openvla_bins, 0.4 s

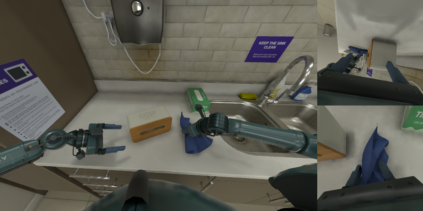R 159 128 569, -25 31 92, 89 -30 34, 50. L -169 139 466, 81 13 57, -37 -65 66, 99. Base. Head -9 40. Camera 496, 0 -77 -64

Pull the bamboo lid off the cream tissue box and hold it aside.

128 82 90 128 128 128 117 144 135 109 183 129 129 201 128 128 128 128 128
